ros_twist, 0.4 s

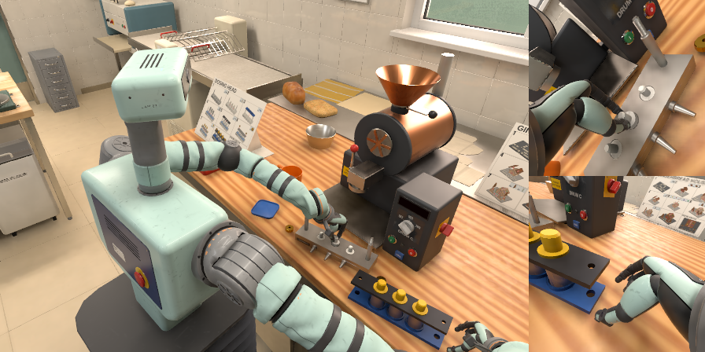R 426 -541 35, -6 54 -84, 99 11 0, 37, tips 13 5 105, 12 73 106, 6 37 62. L 492 -139 59, 0 0 -100, -98 22 0, 1, tips 12 -28 105, 13 -48 106, 5 -37 56. Base. Camera -247 -559 870, 58 58 -57, 70 -71 -1

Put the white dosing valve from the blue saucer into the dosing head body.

right_twist: {linear: {x: 0.000, y: 0.000, z: 0.000}, angular: {x: 0.00, y: 0.00, z: 0.00}}
right_gripper: {position: 0.037}
right_thumb: {thumb_x: 0.000, thumb_y: 0.000, thumb_z: 0.000}
right_index: {index_x: 0.000, index_y: 0.000, index_z: 0.000}
right_middle: {middle_x: 0.000, middle_y: 0.000, middle_z: 0.000}
left_twist: {linear: {x: 0.001, y: 0.003, z: -0.011}, angular: {x: 0.00, y: 0.00, z: 0.00}}
left_gripper: {position: 0.000}
left_thumb: {thumb_x: 0.005, thumb_y: -0.002, thumb_z: 0.000}
left_index: {index_x: 0.000, index_y: 0.000, index_z: 0.000}
left_middle: {middle_x: 0.000, middle_y: 0.000, middle_z: 0.000}
cmd_vel: {linear: {x: 0.000, y: 0.000}, angular: {z: 0.000}}
